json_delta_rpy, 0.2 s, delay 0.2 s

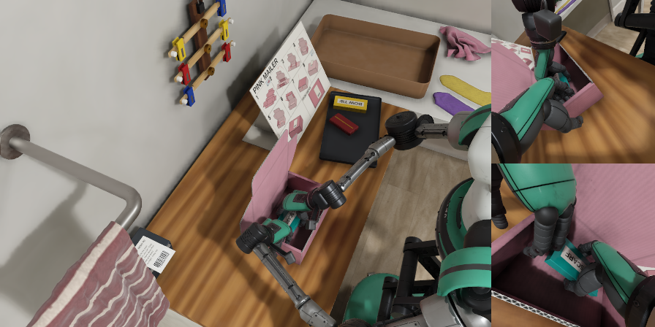R 488 -25 18, -1 1 -100, 99 -11 -1, 37, tips 15 23 124, 23 79 125, 6 71 125, -10 43 56, -22 42 51. L 487 95 54, -3 1 -100, 24 97 0, 39, tips 15 -20 124, 21 -73 126, 4 -74 125, -12 -73 121, -27 -76 109. Base. Camera 323 652 1195, 26 -56 -79, -93 -38 -4

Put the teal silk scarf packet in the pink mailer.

{"right": {"grip": 0.42, "thumb": {"thumb_x": -0.2, "thumb_y": -3.2, "thumb_z": 0.4}, "index": {"index_x": 0.1, "index_y": 3.1, "index_z": 0.0}, "middle": {"middle_x": 0.1, "middle_y": 3.5, "middle_z": 0.5}}}
